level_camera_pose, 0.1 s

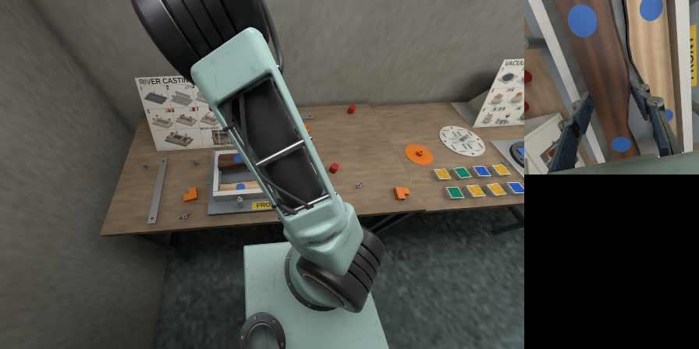R 3 614 456, 1 100 2, 9 2 -100, 61. Base. Head -5 58. Camera 1553, 0 85 53, 100 0 0
R501653364501600502509502400061 B500500500 E500500

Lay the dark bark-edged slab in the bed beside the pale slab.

R501658364501600502509502400052
